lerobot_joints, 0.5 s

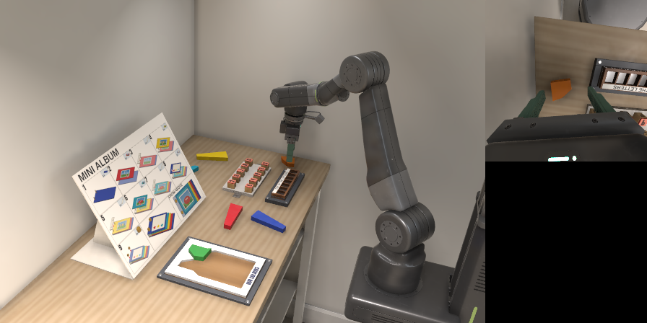R joints 33 38 74 0 68 -44, 477 -348 52, 0 0 -100, -18 98 0, 83. Torso joints 306. Base. Camera 111 1247 906, 28 -83 -48, -94 -35 5
{"j1.pos": 33.1, "j2.pos": 37.6, "j3.pos": 74.4, "j4.pos": 0.3, "j5.pos": 67.9, "j6.pos": -43.8, "grip.pos": 76, "t1.pos": 305.6, "forward.pos": 0.0, "left.pos": 0.0, "turn_left.pos": 0.0}

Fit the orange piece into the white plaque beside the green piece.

{"j1.pos": 32.8, "j2.pos": 39.6, "j3.pos": 76.8, "j4.pos": -0.1, "j5.pos": 63.3, "j6.pos": -43.3, "grip.pos": 76, "t1.pos": 305.7, "forward.pos": 0.0, "left.pos": 0.1, "turn_left.pos": 0.0}
